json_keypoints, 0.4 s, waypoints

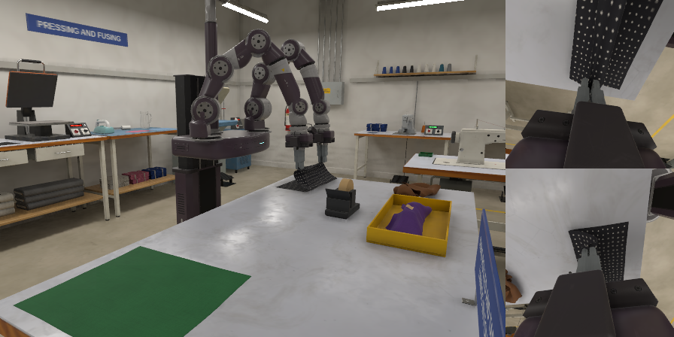R 366 -7 953, 6 -1 -100, -100 3 -6, 2. L 378 206 949, 6 -1 -100, -100 2 -6, 8. Base. Camera 910 -1234 1195, -52 84 -19, 85 52 0
{"right": {"points": [358.3, -6.2, 1072.6, 376.6, -7.6, 953.5, 355.0, -7.0, 952.2]}, "left": {"points": [370.1, 207.1, 1069.3, 363.6, 206.4, 948.6, 391.7, 205.8, 950.4]}, "base": [0.0, 0.0, 0.000]}

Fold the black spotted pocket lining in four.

{"right": {"points": [308.8, -3.7, 1029.4, 328.2, -5.8, 910.6, 308.2, -4.8, 909.0]}, "left": {"points": [324.3, 211.3, 1027.5, 321.3, 211.5, 907.0, 345.5, 210.7, 908.8]}, "base": [0.0, 0.1, 0.000]}
